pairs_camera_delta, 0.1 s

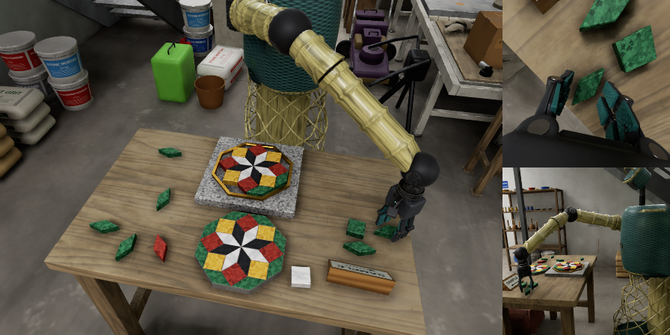R 410 172 1000, -1 72 69, -45 -62 64, 53. Base. Camera 852, 1 -72 -69

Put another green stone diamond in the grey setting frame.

position x=+0 y=+4 z=+3 rotation rx=-0.1 ry=+0.0 rz=+0.0 | base forward=+0 left=+0 turn_left=+0.0
